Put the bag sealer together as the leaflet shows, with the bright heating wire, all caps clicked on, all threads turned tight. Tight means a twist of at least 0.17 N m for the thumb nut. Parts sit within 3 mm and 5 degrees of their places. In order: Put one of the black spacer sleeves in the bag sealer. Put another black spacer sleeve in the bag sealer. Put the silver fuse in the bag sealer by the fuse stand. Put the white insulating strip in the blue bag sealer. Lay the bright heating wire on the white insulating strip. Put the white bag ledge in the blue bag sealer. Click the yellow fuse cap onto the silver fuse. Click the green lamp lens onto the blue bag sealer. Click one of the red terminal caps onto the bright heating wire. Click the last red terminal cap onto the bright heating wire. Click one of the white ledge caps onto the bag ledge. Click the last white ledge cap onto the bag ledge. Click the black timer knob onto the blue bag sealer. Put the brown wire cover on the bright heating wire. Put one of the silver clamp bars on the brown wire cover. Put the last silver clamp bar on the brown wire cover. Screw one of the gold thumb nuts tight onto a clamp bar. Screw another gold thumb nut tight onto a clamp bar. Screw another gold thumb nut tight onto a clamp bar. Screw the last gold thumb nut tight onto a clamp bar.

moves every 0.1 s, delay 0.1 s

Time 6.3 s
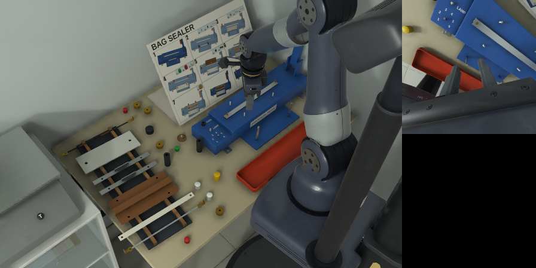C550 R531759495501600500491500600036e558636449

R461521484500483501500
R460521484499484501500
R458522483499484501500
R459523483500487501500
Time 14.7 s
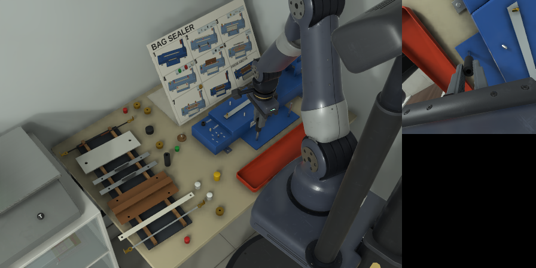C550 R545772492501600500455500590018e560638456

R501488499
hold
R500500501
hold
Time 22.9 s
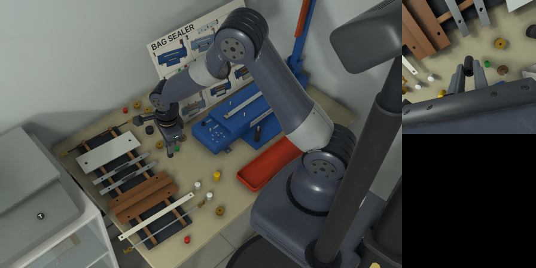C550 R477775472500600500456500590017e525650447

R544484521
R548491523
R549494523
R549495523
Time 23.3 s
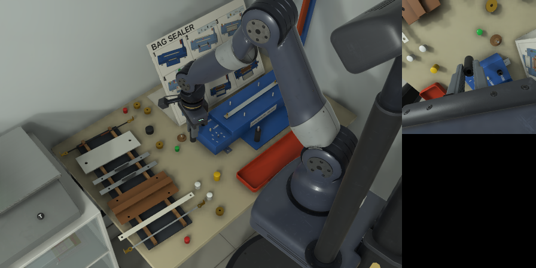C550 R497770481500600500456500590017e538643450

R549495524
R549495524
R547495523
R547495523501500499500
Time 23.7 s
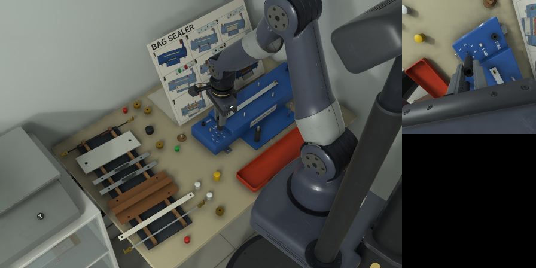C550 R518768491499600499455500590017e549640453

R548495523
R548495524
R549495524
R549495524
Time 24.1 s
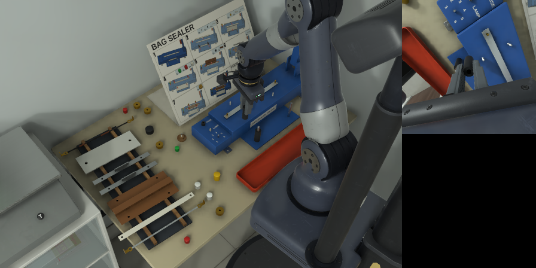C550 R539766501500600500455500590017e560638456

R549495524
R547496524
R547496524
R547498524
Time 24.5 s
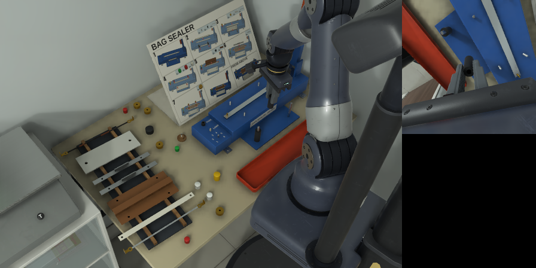C550 R560764511500600500456500590017e569638459

R545502522
R532509516
R518514509
R507510504
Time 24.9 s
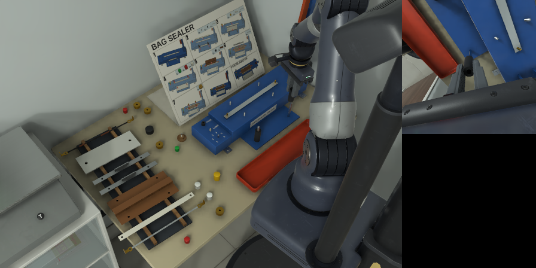C550 R575767517500600500455500590017e576641466

R502503501
hold
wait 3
R499500500
hold
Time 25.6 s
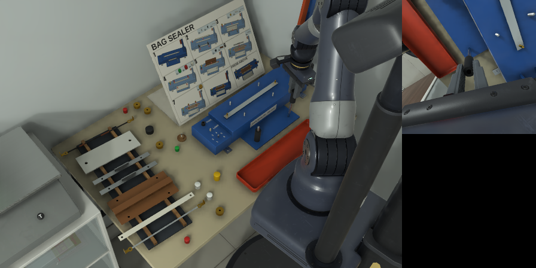C550 R575768518500600500456500590017e576642467

hold
hold
R499502499
R499505499
R499506500
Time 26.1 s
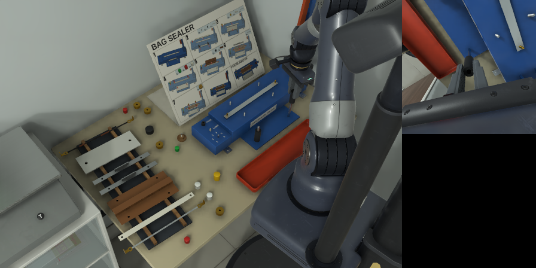C550 R575769518500600500456500590017e575642468

R500508500
R500518499
R500528499
R500533499
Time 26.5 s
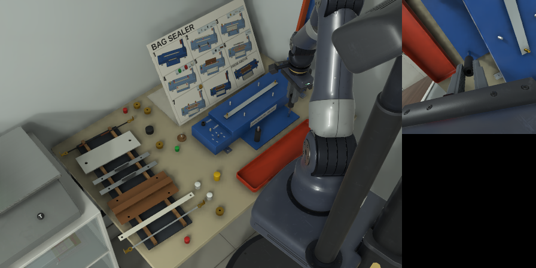C550 R575777518500600500455500590017e575646473

R500532499
R500521499
R500510499
hold
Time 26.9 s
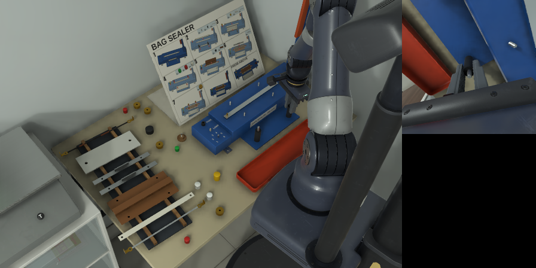C550 R575787518500600500455500590017e575652481

hold
hold
R500499499500500500510
R500499499500500500508
hold
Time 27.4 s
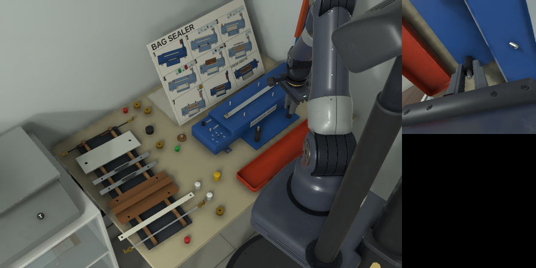C550 R575787518500600500455500590026e575652481

R500500500
R500493500
R499479499
R492468495
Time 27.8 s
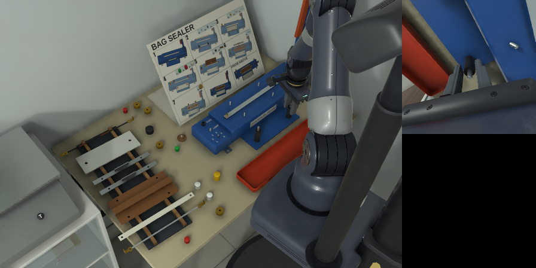C550 R575785518500600500455500590025e575650478

R481464487
R470470480
R461485475
R455497472499500500495
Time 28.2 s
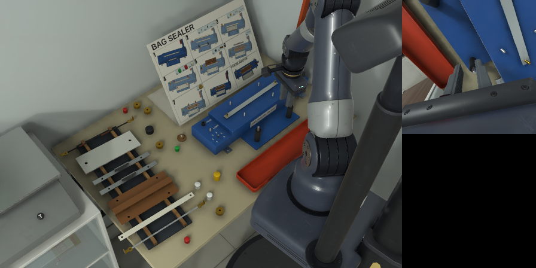C550 R565771512501600500455500590025e569641465

R454503471
R455504471
R454505471
R452505475
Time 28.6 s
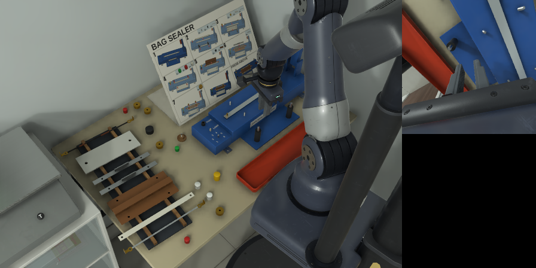C550 R545772499501600500455501590020e558640460

R450506480500500501500
R448505485
R447505490
R447505495
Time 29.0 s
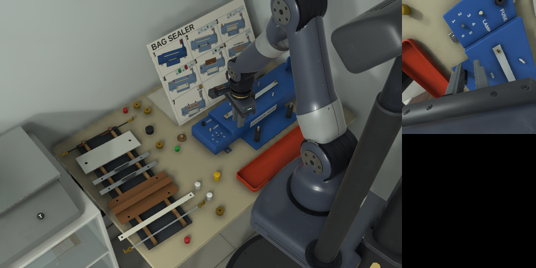C550 R522775491501600500455500590020e546643458

R446506498
R445506500
R446505501
R448507501
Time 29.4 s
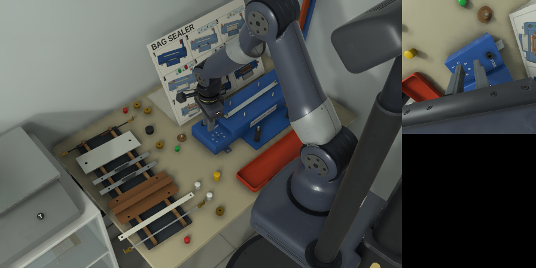C550 R498777491501600500455500590020e532650458

R449511501
R459515500
R476518500
R490515500
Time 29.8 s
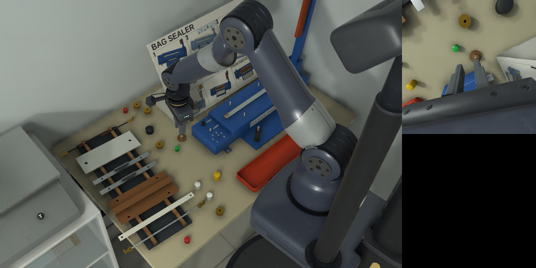C550 R478783491501600500455500590020e521660460

R498507500
hold
hold
hold
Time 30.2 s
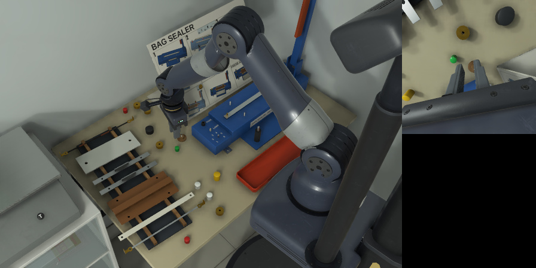C550 R477786491501600500455500590020e520661460

hold
hold
R502499501
hold
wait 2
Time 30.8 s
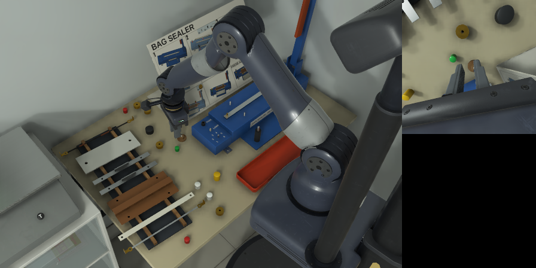C550 R477786492500600500456500590020e520661460

R505499503
R509499507
R510499509
R508499507
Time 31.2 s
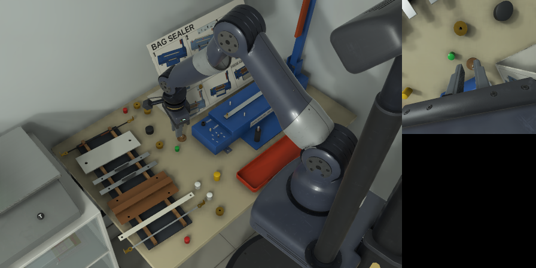C550 R479786494500600500455500590020e521661462

R505499504
hold
hold
hold
R501507499
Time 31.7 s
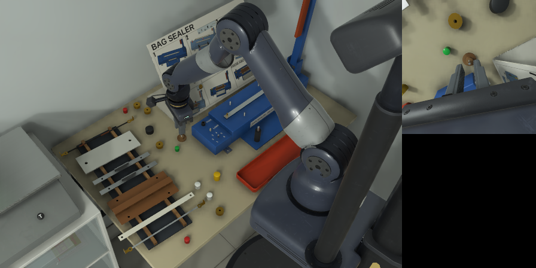C550 R481786495500600500456500590020e522661462

R501514499
R501515500
R500511500
R501507500
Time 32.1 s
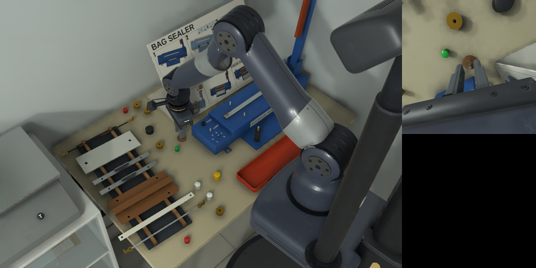C550 R481791495500600500455500590020e520664464

R501504499
hold
hold
R501499500500500500480
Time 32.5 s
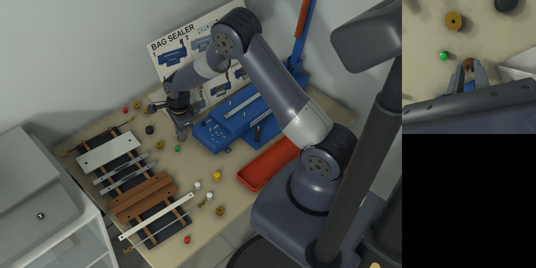C550 R481793495500600500455500590020e519665464

hold
hold
hold
hold
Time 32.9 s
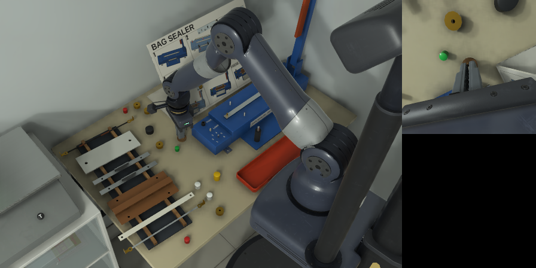C550 R481793495501600500455500590004e519665464

hold
hold
hold
R501488500
R503475501
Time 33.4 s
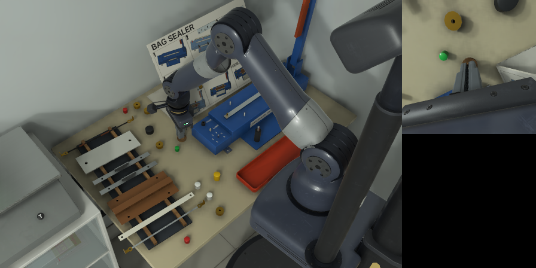C550 R481791495501600500455500590004e520664464

R511466503
R521465505
R532474509
R539486511
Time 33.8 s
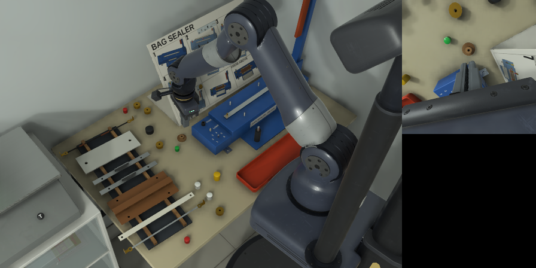C550 R489778498500600500455500590004e529654461

R533498510
R522503506
R511503503
hold
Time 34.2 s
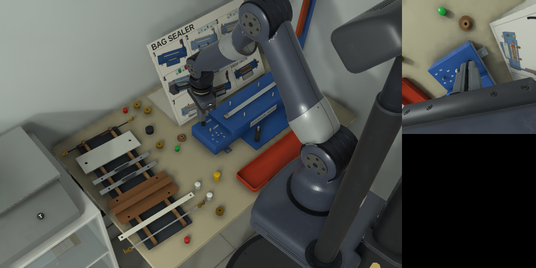C550 R499778500500600500455500590004e535652463

R501500500
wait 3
R500502499
R500505499
R500505500
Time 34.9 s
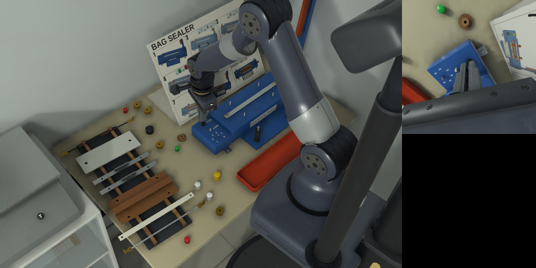C550 R499779500501600500455500590004e534653464

R501504500
R501503500
R501502499
hold
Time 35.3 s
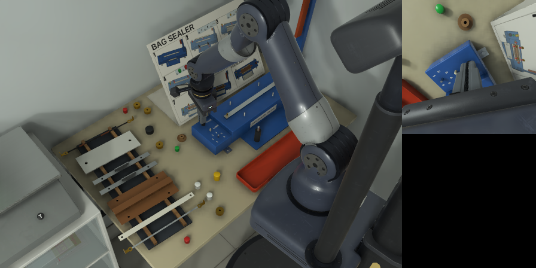C550 R499781500501600500455500590004e533653464

hold
hold
R501503500
R501505500
R501504500
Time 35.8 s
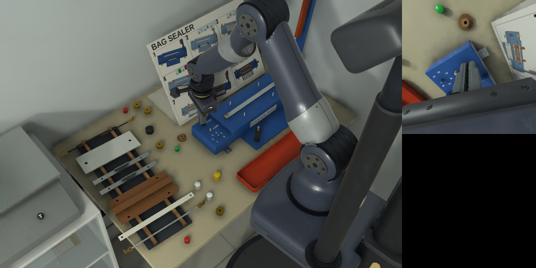C550 R499782500501600500455500590004e533654465

hold
hold
hold
R501499500500500500510
R501499500500500500509
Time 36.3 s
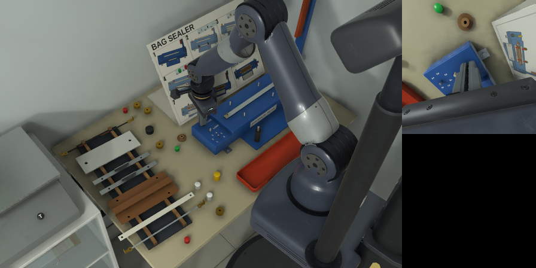C550 R499783500501600500455500590004e532654465

hold
hold
R500492498
R499480494
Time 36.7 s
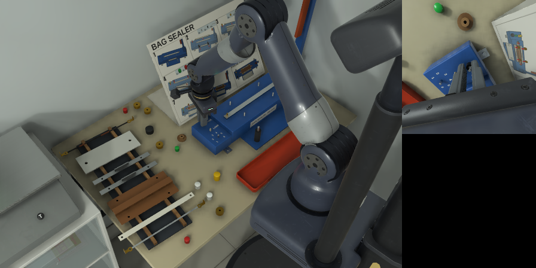C550 R499782500501600500455501590013e533654465

R495476481
R490482464500499500500
R486491452500497500500
R486499448500496500500
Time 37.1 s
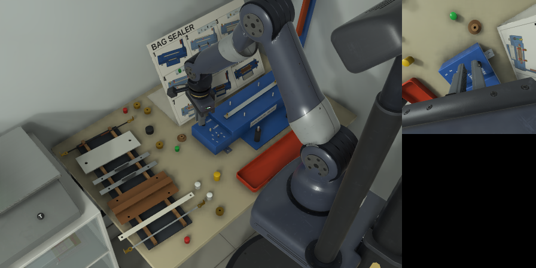C550 R496774489501600500454500589013e534647454

R486504448500496500519
R485505447500496500500
R485506447499496500500
R486506448499496501500
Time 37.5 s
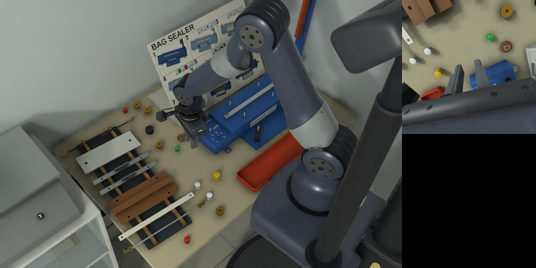C550 R488776466501600501449500586031e528646443

R486505448499497501500
R486505448500497500500
R486506448500496500500
R485507449499497500500
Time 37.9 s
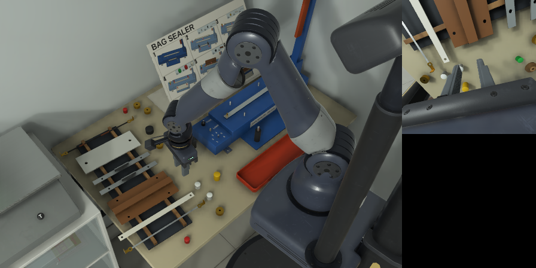C550 R482779443501600501445499583032e523647431

R488508457499498500500
R492511469
R496509484
R499505494
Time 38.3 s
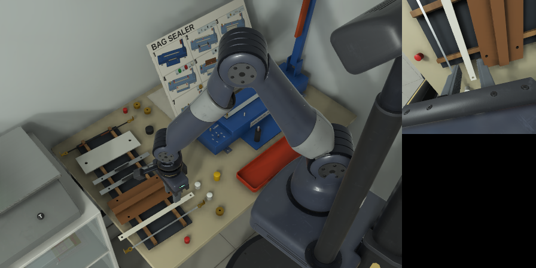C550 R476783427501600501442500582032e518651423

R500500499
hold
hold
hold
R492506495
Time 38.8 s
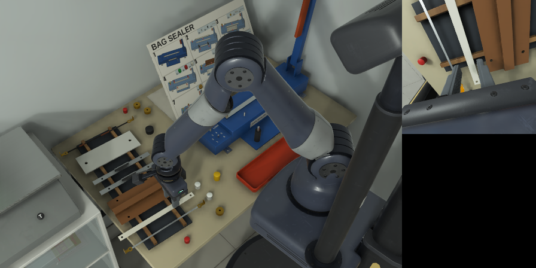C550 R476783426501600501442500582032e518651423

R483511488
R482510487
R486507490
R493509495
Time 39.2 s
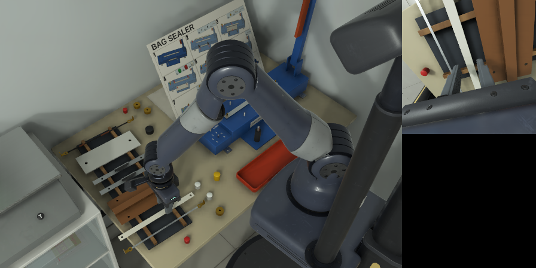C550 R469787422501600501442500582032e512656420

R498513498
R501512500
R501508500
hold
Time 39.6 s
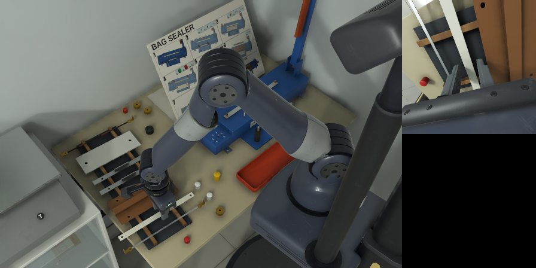C550 R468792421501600501442500582032e509659420

hold
R501499501500500501479
hold
R501500500
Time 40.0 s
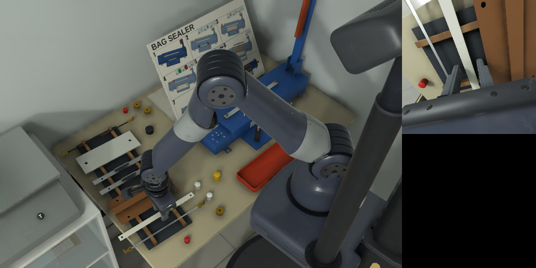C550 R468793421500600501442499582023e509659420

hold
hold
hold
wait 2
R506488505
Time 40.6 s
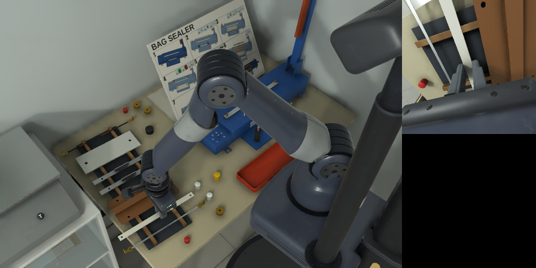C550 R468793421500600501442499582015e509659420

R513477511
R524476523
R534482533500499500500
R539488539
